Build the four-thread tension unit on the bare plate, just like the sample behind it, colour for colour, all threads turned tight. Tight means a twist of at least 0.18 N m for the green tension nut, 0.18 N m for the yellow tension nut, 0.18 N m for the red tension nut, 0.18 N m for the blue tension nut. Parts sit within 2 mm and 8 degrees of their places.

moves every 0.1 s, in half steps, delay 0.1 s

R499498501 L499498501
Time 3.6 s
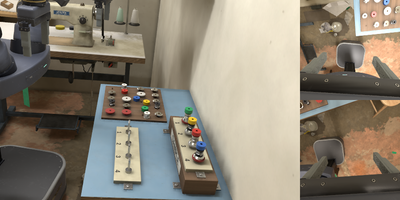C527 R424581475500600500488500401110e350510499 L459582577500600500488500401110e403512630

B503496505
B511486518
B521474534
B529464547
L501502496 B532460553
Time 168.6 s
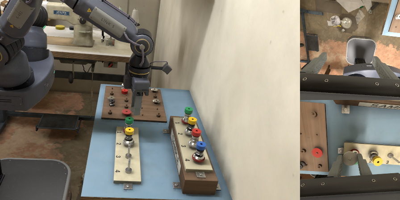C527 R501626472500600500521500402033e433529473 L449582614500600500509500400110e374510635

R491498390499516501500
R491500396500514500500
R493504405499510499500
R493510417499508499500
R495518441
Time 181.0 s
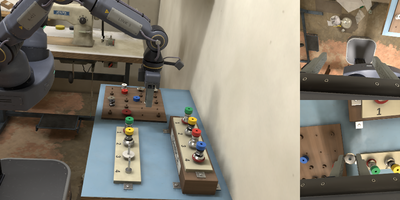C527 R511626487500600500507500400028e442533482 L449582614500600500509500400110e374510635

R473500389
R474500393
R473498392
R471498393
R473500398
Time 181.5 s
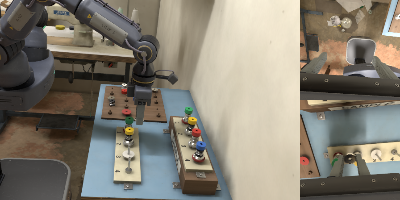C527 R505626461500600500507500400028e435532470 L449582614500600500509500400110e374510635

R476506409
R479512426
R486520451
R494524480
R497516497
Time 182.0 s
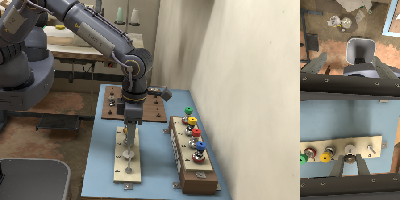C527 R499629438500600500507500400028e433536462 L449582614500600500509500400110e374510635

hold
hold
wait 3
R499498504
hold
hold
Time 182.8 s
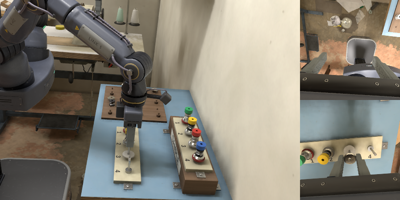C527 R499631438500600500507500400028e433537462 L449582614500600500509500400110e374510635

hold
R499500501
R497502500
R497506500
R497508500
R499510501
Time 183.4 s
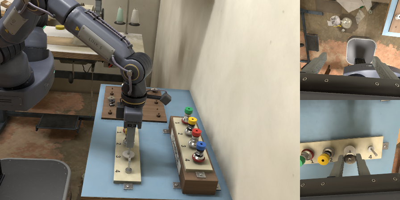C527 R499632438500600500507500400028e434537462 L449582614500600500509500400110e374510635

R499510501
R497510500
R497510500
R499508501
R499508501
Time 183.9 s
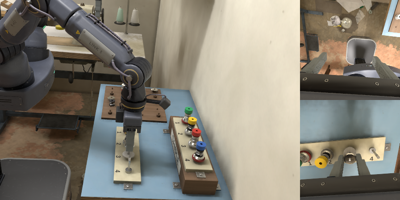C527 R499635438500600500507500400028e434538461 L449582614500600500509500400110e374510635

R499510501
R497510500
R497510500
R499510501
R499510501
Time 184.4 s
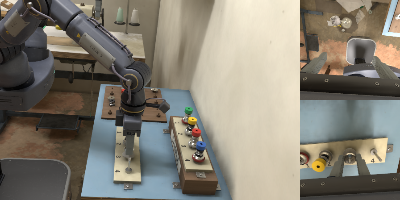C527 R499638438500600500507500400028e435540461 L449582614500600500509500400110e374510635

R499508501
R499508501
R497508503
hold
R497500500
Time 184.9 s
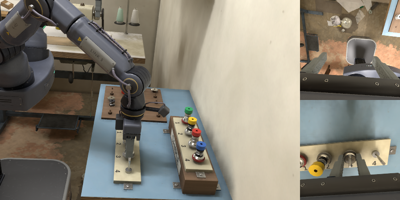C527 R499641438500600500507500400028e436541461 L449582614500600500509500400110e374510635

hold
R499498501
R499498501500500500511
hold
R499498501
hold
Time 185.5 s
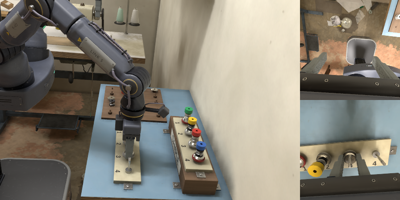C527 R499642438500600500507500400034e436541461 L449582614500600500509500400110e374510635

R499494501
R499478501
R499456504
R501438517
R504432537e481470515
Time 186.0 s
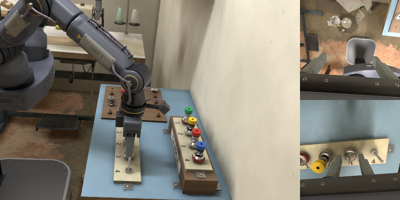C527 R499637439500600500507500400039e435539461 L449582614500600500509500400110e374510635

R509450566
R513474589
R517490604
R517496604
R516498608
